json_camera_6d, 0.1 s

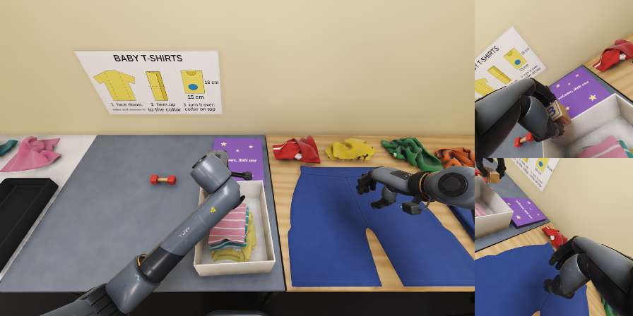R 373 109 575, 1 66 75, -26 -72 64, 30, tips 17 24 123, 26 70 125, 6 70 124, -15 70 121. L -46 51 688, 4 55 83, 8 83 -55, 35, tips 17 -21 123, 26 -73 124, 6 -72 124, -13 -42 57. Base. Head 0 49. Camera 748, 0 -66 -75
{"right": {"position": [0.373, 0.109, 0.575], "rotation": [-0.966, 0.200, -0.163, -0.258, -0.723, 0.641], "gripper": 0.030, "thumb": [0.017, 0.024, 0.123], "index": [0.026, 0.070, 0.125], "middle": [0.006, 0.070, 0.124], "ring": [-0.015, 0.070, 0.121]}, "left": {"position": [-0.046, 0.051, 0.688], "rotation": [0.996, -0.093, 0.008, 0.082, 0.831, -0.550], "gripper": 0.035, "thumb": [0.017, -0.021, 0.123], "index": [0.026, -0.073, 0.124], "middle": [0.006, -0.072, 0.124], "ring": [-0.013, -0.042, 0.057]}, "base": [0.000, 0.000, 0.000], "head": [0.002, 0.850]}

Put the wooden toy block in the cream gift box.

{"right": {"position": [0.373, 0.109, 0.576], "rotation": [-0.966, 0.200, -0.163, -0.258, -0.723, 0.640], "gripper": 0.030, "thumb": [0.017, 0.024, 0.123], "index": [0.026, 0.070, 0.124], "middle": [0.006, 0.071, 0.124], "ring": [-0.015, 0.070, 0.121]}, "left": {"position": [-0.012, 0.063, 0.682], "rotation": [0.996, -0.092, -0.005, 0.074, 0.831, -0.551], "gripper": 0.020, "thumb": [0.019, -0.039, 0.119], "index": [0.025, -0.064, 0.123], "middle": [0.006, -0.063, 0.121], "ring": [-0.013, -0.041, 0.058]}, "base": [0.000, 0.000, 0.000], "head": [0.000, 0.850]}
